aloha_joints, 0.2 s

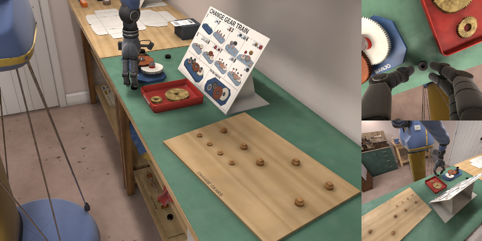R joints 102 6 -127 123 -52 -8 -49, 498 55 904, -1 1 -100, -35 -94 -1, 35, tips 0 -29 177, 15 28 178, -15 28 178. Torso joints 818. Base. Camera 317 -1288 1571, 23 81 -54, 96 -27 1
[1.788, 0.102, -2.223, 2.149, -0.908, -0.135, -0.860, 0.23, 0.000, -0.029, 0.177, 0.015, 0.028, 0.178, -0.015, 0.028, 0.178, 0.818, 0.000, 0.000, 0.000]

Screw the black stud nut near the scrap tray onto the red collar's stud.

[1.769, 0.098, -2.232, 2.132, -0.903, -0.146, -0.872, 0.23, 0.000, -0.030, 0.177, 0.015, 0.028, 0.178, -0.015, 0.029, 0.178, 0.818, 0.000, 0.000, 0.000]
